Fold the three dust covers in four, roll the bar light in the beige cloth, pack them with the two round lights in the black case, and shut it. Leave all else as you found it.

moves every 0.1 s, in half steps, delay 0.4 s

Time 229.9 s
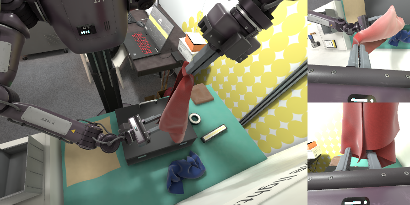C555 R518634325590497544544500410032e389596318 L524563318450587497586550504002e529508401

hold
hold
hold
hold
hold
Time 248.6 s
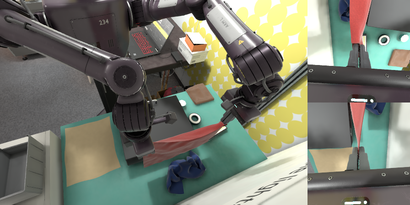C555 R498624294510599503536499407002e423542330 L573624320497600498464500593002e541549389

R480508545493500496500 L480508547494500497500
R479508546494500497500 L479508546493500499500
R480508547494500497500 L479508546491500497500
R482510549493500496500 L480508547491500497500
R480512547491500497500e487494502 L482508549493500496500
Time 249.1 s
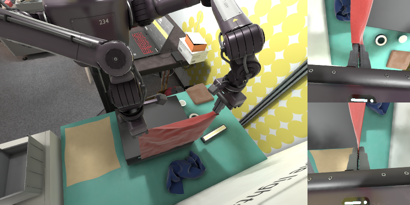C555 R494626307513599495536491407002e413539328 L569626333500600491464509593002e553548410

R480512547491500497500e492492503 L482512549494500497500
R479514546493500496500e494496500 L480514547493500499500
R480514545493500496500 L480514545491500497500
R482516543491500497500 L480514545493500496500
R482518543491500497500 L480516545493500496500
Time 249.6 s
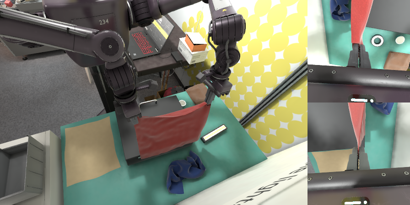C555 R489629320516598488536483408002e406538327 L564629345503599483464517592002e560552429

R482520543494500497500 L482520543494500497500
R482522543496500499500 L483524542496500499500
R481526540496500499500 L483526542496500499500
R483530539494500497500 L483528542494500497500
R484532540494500497500e524504506 L483530539494500497500
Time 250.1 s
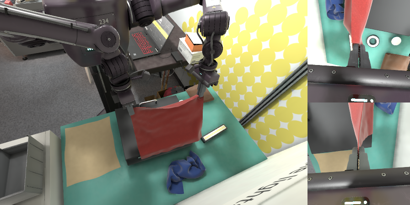C555 R485634332519596481535475410002e405537327 L559634358506597476465525590002e563562446

R484532540e529504508 L484530537
R483532539 L484532537
R483534536 L483534536
R484536534 L483534536503500500500e490528529
R484536534504500501500 L486536536e490518526
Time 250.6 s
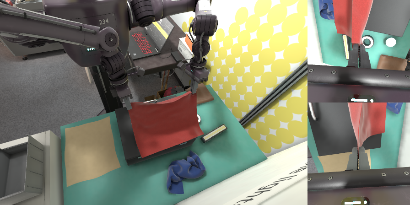C555 R481642343520595476535471411002e410538328 L555642369507596471465529589002e562576459

R484538534 L487538534504500501500e490510526
R487536532504500501500 L486536533e488508522
R490530526 L489526523503500500500
R492520517 L491520516
R493510507 L495510509
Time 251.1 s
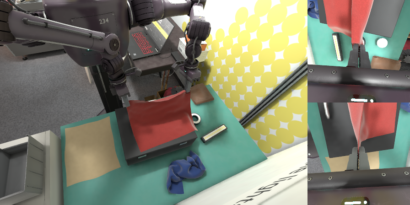C555 R477652353519596478535472410002e418542328 L552652379507596473465528590002e558586468

hold
R496498502
hold
hold
hold
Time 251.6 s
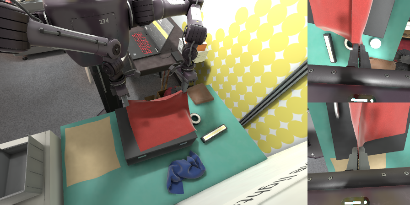C555 R475658357519596480535474410002e423546328 L550658383506597475465526590002e556587472

R500498500 L500498500
L500496497
L499496499
hold
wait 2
R501496493504500501500 L500496494503500503500
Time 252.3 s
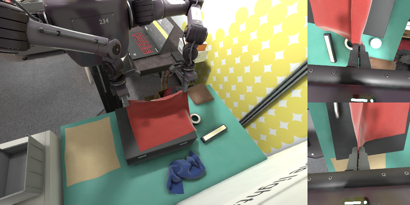C555 R476658357519596480535474410002e423546328 L550658383506597475465526590002e556587472

R505492480509500503500 L505490486507500504500
R507488469511500505500 L511486477513500504500
R510488463516500507500 L512486470516500504500
R511490461517500508500 L513488468516500507500
R511492461517500508500e480504489 L513492468516500507500
R513494463516500507500 L515494470516498507500
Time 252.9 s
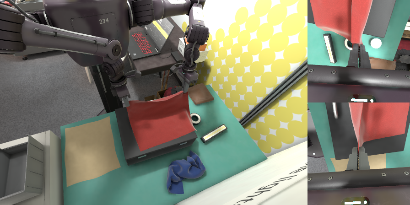C555 R477657355517597484535478409002e418546325 L552657381504598479465521591002e560583465

R513498463514500508500 L515498470517498505500
R511504461514500508500 L512502467516500507500
R511508459514500508500 L512508464514500505500
R513512460514500508500 L514510464514500505500e496474417
R512514464514500508500 L513512466514500505500e490474414
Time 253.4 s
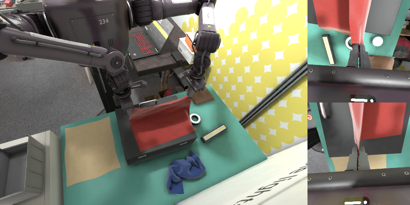C555 R480655344511599498536494407002e413548322 L556655372498600493464506593002e565575449

R512514464513500507500 L513512466514500505500e487484417
R512516464513500507500 L512516470514500505500e483488416
R512518464512500508500 L512516470513500504500e477490416
R510520466510500507500 L512518470511500502500e476500420
R512524467509500505500 L512524470509500503500e475512422
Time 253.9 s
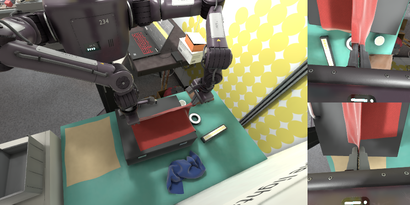C555 R485658333502599512536511407002e416553321 L560658362492599508463490593002e565568428

R512528467507500507500 L512528470509500503500
R509532470507498507500 L510530471510500504500
R508532471509498505500 L508530474510500504500
R506534476509500505500e546556518 L506532479509500503500
R505536480506500505500e546564521 L506536481507500501500
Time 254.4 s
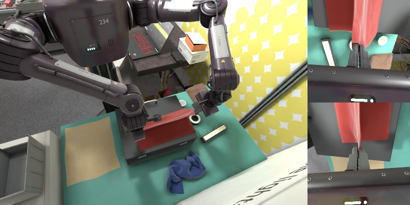C555 R489664322495597524535525410002e427561323 L565664352488597521464476590002e558568403

R504538484506500505500e549566527 L504540484507500501500
R502538486507500504500 L502538489507500501500
R501534490 L503532494507500501500
R500524497501498501500 L498522496e435578450
R496512502 L493510499e457556470
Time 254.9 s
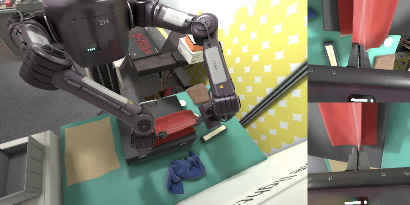C555 R492673315489594531534533412002e436572327 L568673345484595529465468588002e550576388

R494502503501500501500 L492502506e481524488
L495496509500500500500e493504496
hold
hold
hold
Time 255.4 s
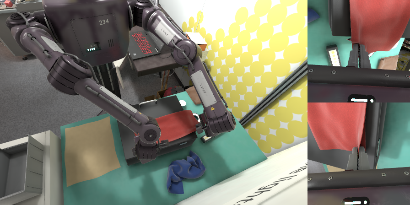C555 R494681312487593535534537414002e443582332 L569681342483593533466463586002e537591376

hold
R492500503
R490500505
hold
hold
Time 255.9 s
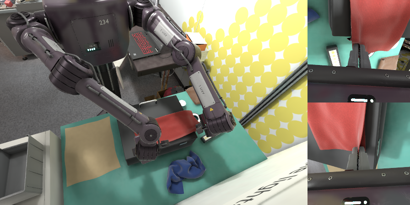C555 R494681312486593535534538414002e444583333 L569681342483593533466463586002e536592375

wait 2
R493498504 L493496510
R493498507 L492496512
R493498510499500501500 L489496515
R492500512 L489496517501502499500
R492502512499500501500 Le506488505
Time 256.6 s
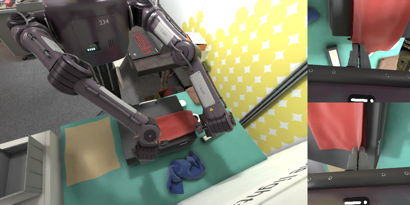C555 R493681312486593535534538414002e443583332 L569681342483593533466463586002e536592375

R492502506499500501500 L492498512
R493504504
R494508503 Le494500495
R496498502 L493496504e488508492
R494498503
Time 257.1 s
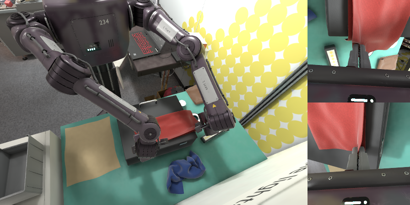C555 R493682314485593535534538414002e443582332 L569681343483593534467463587002e540588378

L495498506
hold
hold
hold
R493502502 L492496506
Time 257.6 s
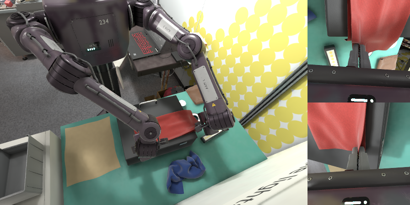C555 R493682314485593534533537413002e443582332 L568681343483593534467463587002e541587378

R492506500 L490496505
R489506500 L487496505e496498496
R486506498499500501500 L486498503e496494496
R484506496 L486496500e493498493
R483506495 L484496499e493496493
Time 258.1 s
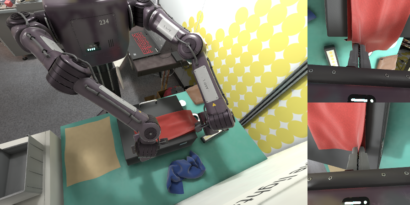C555 R493682314485593534534537414002e443582332 L568681344483593534467463587002e541587379

R481506494 L483498501
R480506492 L483498501
R481506494 L486496500
R484506496 L489498500
L492498503
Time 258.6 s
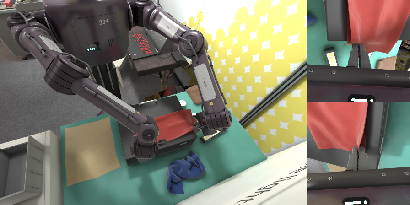C555 R491682313485593534534537414002e442581331 L566681343483593534467462587002e541584379

R492506500
hold
hold
hold
hold
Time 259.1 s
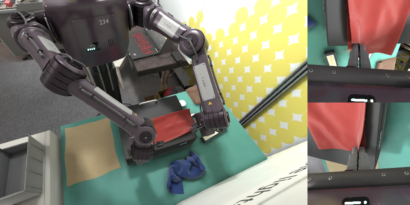C555 R489682311485593534534537413002e440581329 L563681342483593534467463587002e542583379

L495498506
hold
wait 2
R494504497500500500510 L497498500496498499510
R495502490499500499526 L500498494491498497526
R500494486494500497500 L505494489486500495500
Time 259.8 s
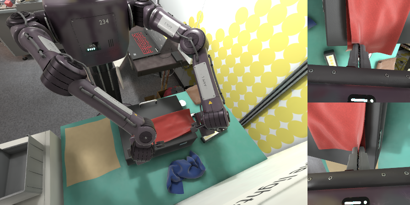C555 R489682311485593534534537414002e441581330 L563681343483593534467463587002e542583380

R501486482491500495527 L507486484483500492526
R502474477488500492500 L508474480480500492500
R502464474488502489510 L508464480478498491500
R498460482491502486500e467482477 L505460486481494494500
R495460490494502486500e458486469 L503462494489488498500
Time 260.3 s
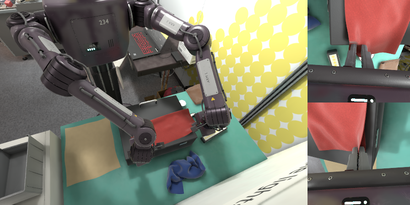C555 R489681309486593533534536413006e440581329 L564680341485595528465469589018e547581384

R493464496497502483500 L503466500497480500500
R491462497501502482500 L502470504503474503504
R490460496502502480500 L502468507506470505500
R487460496502502480500 L502470510506470505506
R483460498502504480500 L503470511506472505500e493494490
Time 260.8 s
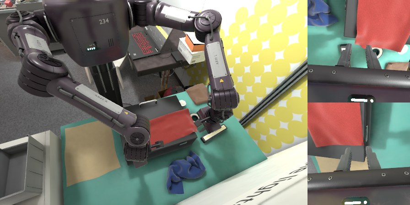C555 R490672303497597524536524410030e431574323 L567672336490599511459486590030e555573395

R479460496502504480500 L505470513506472505507e491490489
R477460495501502479500 L503470511504472504500e494494492
R474460495501502479500 L506474514504472504500e496490496
R472460495502502480500 L506474517504472507500e494486495
R470460494502502480500 L505472518506472505503e494484497
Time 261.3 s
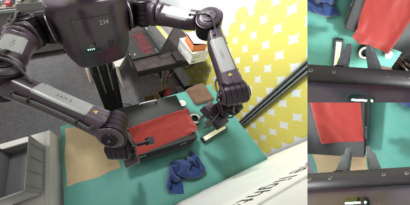C555 R488662302515596525538518409030e411568314 L569664337483598512437480575036e555571396

R466460495504502479500 L506474520504470504500e499488501
R463458496504502479500 L506476522506470505500e500490506
R460458496502502480500 L505478527506472505500e503492511
R457458496502502480500 L505478530504472504503
R455458496502502480500 L505478532504472504500
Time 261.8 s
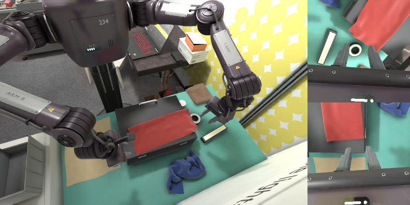C555 R482651300534590525538511408030e389566312 L571656341475596510421473555040e555567398

R453458497501502479500 L508480535506472505500e506492520
R449458499501502479500 L508482538506472505500e506490522
R448460497501502482500 L506484541506472505500
R456466500501502484500 L503488535503478506500
R469476501502500489500 L502492527502484504500
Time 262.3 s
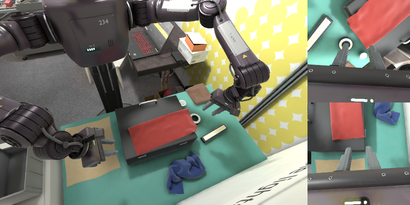C555 R471639298552581526538505408030e367568315 L574650348468595507410468529043e558564406

R483488501 L502496516501492501500
R494496500
hold
hold
hold
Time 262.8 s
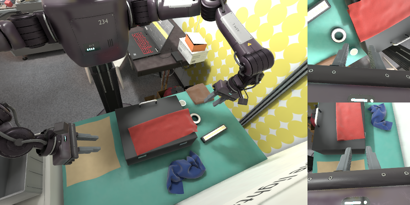C555 R459630297565571526537500407030e349571323 L576647357462593502408462507043e562563416

hold
R500498503
hold
R500500503
hold
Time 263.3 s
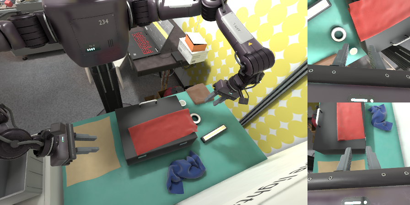C555 R458629297565571526537500407030e349571324 L576647357462593502408462506043e562563416

hold
hold
R499502501 L497502503
R499514501e506512497 L497514503e497516489
R499530501e504530498 L497530503e497532489
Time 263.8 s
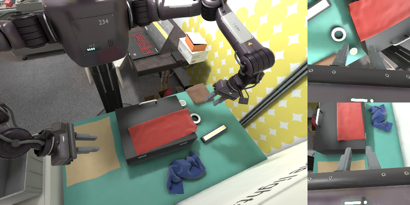C555 R459629297565571526537500407030e349571323 L576647357462593502408462506043e562563416

R499542501e504544498 L499542501e497546489
R499550501e504546496 L497550500e500550489
R499550501e504544496 L497552503e498548490
R499544501e503542497 L497544503e498544490
R497540503e503544497 L497540503e498544490
R497540503e503542497 L497540503e498544490
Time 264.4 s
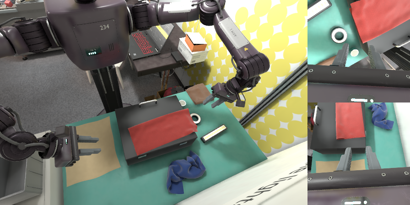C555 R459638297565571526537500407030e349580323 L576655357462593502408462506043e562572416

R499538501e504540498 L497538503e498544490
R499528501e504538498 L497528503e495538490
R499512501 L499512501e497522492
hold
hold
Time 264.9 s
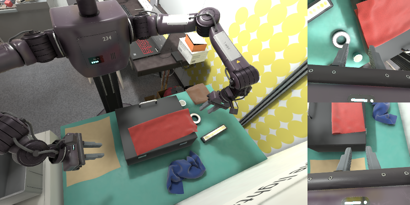C555 R459649297565571526537500407030e349589323 L576667357462593502408462506043e562582416

hold
hold
L499502504500494503503
L497504509499488507500
L498504511496484513500
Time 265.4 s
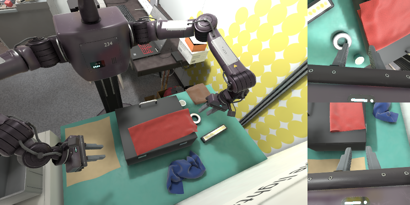C555 R459653297565571526537500407030e349594324 L576670357462593502408462506043e562587416

L498506511495480517500
L498508511495476517500
L496510510495476517500
L495508509495476517500
L495508506494476519500
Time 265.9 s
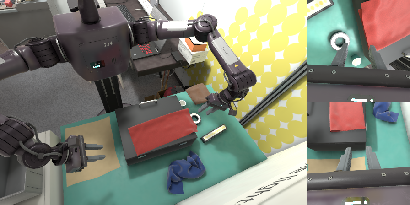C555 R459653297565571526537500407030e349594324 L576671358457590498410457499046e563588419

L495510506495478517500
L495510506496478519500
L494510503495476517500
L496510502495476517503
L496510502495476517500
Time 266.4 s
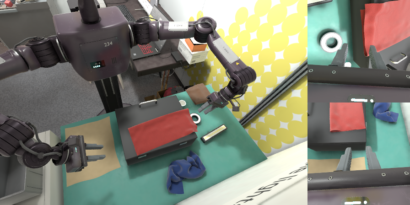C555 R459653297565571526537500407030e349594324 L576674360445581482421442482046e565595427

L497510500494476519500
L496510499492482520500
L494510497489488520500
L494512495487494523500
L493514496484498523500
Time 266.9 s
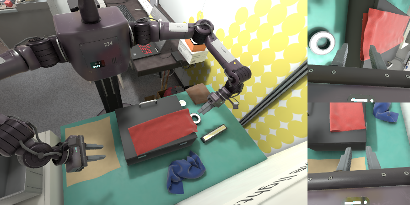C555 R459653297565571526537500407030e349594324 L575677360437570466437429468048e566602436

L489516495482498525500
L490516496482498525500
L489514495482498525500
L489512495482498525500
L487508493484498523500e494542480
